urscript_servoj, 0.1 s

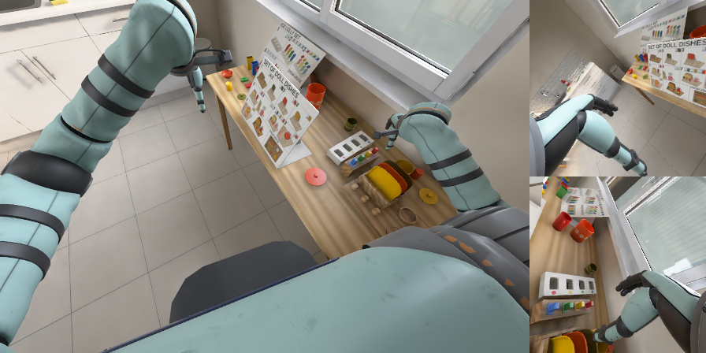R joints -12 52 20 121 51 -99 70, 348 -546 274, 1 -23 -97, 80 -58 15, 68, tips 13 -1 104, 17 80 105, 4 80 105. L joints 74 17 -40 92 83 -136 111, 520 -13 427, 0 0 -100, -100 0 0, 81, tips 13 10 103, 18 -89 104, 3 -89 105. Torso joints 323. Base. Camera 81 -26 728, 48 -18 -86, -33 -94 1
servoj([-0.2170, 0.9002, 0.3550, 2.1200, 0.8835, -1.7202, 1.2165]) # right
rq_move(40) # right
set_thumb([0.013, -0.001, 0.104]) # right
set_index([0.017, 0.080, 0.105]) # right
set_middle([0.004, 0.080, 0.105]) # right
servoj([1.2872, 0.3033, -0.6935, 1.6073, 1.4505, -2.3669, 1.9366]) # left
rq_move(0) # left
set_thumb([0.013, 0.010, 0.103]) # left
set_index([0.018, -0.089, 0.104]) # left
set_middle([0.003, -0.089, 0.105]) # left
set_torso([0.323])
set_base([0.000, 0.000, 0.0000])

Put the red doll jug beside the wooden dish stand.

servoj([-0.2143, 0.9007, 0.3530, 2.1154, 0.8832, -1.7190, 1.2152]) # right
set_thumb([0.013, 0.000, 0.104]) # right
set_index([0.017, 0.079, 0.105]) # right
set_middle([0.003, 0.079, 0.105]) # right
servoj([1.2884, 0.3010, -0.6936, 1.6010, 1.4470, -2.3628, 1.9315]) # left
set_base([0.047, 0.000, 0.0005])
